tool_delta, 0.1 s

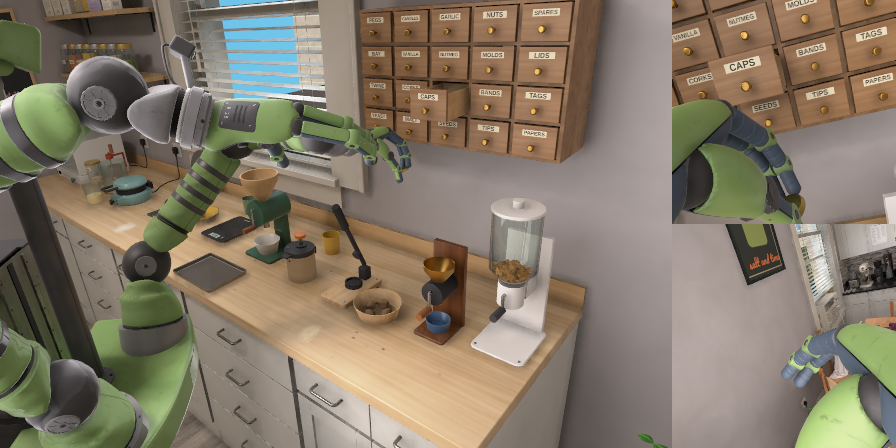R -30 176 596, 52 62 59, 83 -20 -53, 118, tips 15 -28 141, 23 110 144, 6 110 144. L 127 374 1102, 54 82 19, -44 48 -76, 29, tips 15 -20 147, 23 -63 144, 6 -64 144. Camera 888, -3 41 91, 100 7 0

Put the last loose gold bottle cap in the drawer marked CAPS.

R500500500 L502438470500501493485t500497500i499504499m500502500
